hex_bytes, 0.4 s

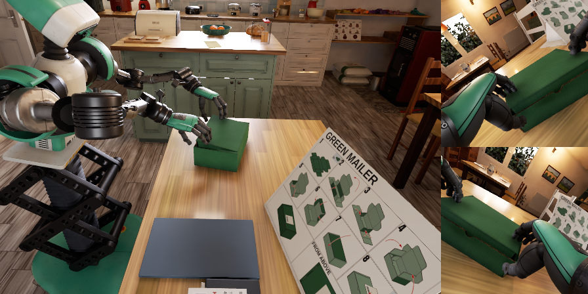R -67 501 861, 36 92 13, 93 -35 -12, 57, tips 15 11 124, 21 83 126, 4 84 125, -13 83 122, -27 85 109. L -16 503 1049, 24 93 -29, -88 33 33, 59, tips 15 -11 125, 21 -82 126, 4 -88 125, -13 -84 122, -28 -83 109. Base. Camera 1400, 1 52 85, 100 -3 0

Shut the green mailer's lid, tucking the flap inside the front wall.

7D87A189F8576C47836A08008008008008008008017F18038008008008008008007D085E8AE7B66B187468180080080080080080080482F7FF8007F38008017F27FE800800800
